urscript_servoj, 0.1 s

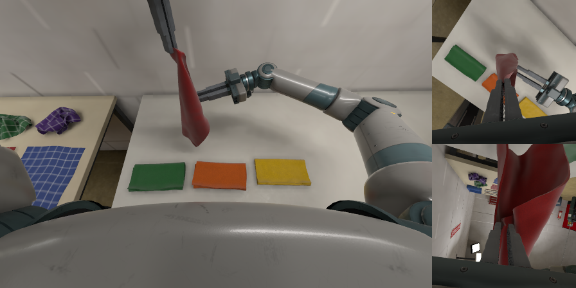R joints 61 35 -75 97 141 -44 -81, 547 63 1123, -21 96 -19, -97 -22 -4, 13. L joints 113 31 -85 106 114 -100 -53, 525 117 1321, -1 -1 -100, 76 -65 0, 4. Torso joints 842. Base. Head 0 62. Camera 121 0 1548, 47 0 -88, 0 -100 0
servoj([1.0679, 0.6078, -1.3159, 1.6947, 2.4548, -0.7725, -1.4137]) # right
rq_move(229) # right
servoj([1.9704, 0.5457, -1.4824, 1.8508, 1.9910, -1.7457, -0.9183]) # left
rq_move(248) # left
set_torso([0.842])
set_base([0.000, 0.000, 0.0000])
set_head([-0.0005, 1.0818])

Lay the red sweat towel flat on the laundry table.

servoj([1.0637, 0.6174, -1.3020, 1.6780, 2.4636, -0.8010, -1.4252]) # right
servoj([1.9702, 0.5456, -1.4820, 1.8503, 1.9911, -1.7462, -0.9207]) # left
rq_move(253) # left
